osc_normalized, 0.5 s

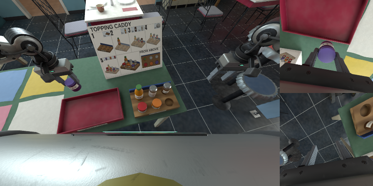R 378 -369 172, 0 0 -100, 0 100 0, 58. L 370 342 148, 0 0 -100, -23 97 0, 49. Base. Head 0 62. Camera 104 0 531, 47 0 -88, 0 -100 0

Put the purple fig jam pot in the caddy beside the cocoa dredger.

[0.000, 0.000, 0.000, 0.000, 0.000, 0.000, -0.05, -0.292, -0.610, 0.004, 0.000, 0.000, 0.000, 0.21, 0.000, 0.000, 0.000, 0.000, 0.000]
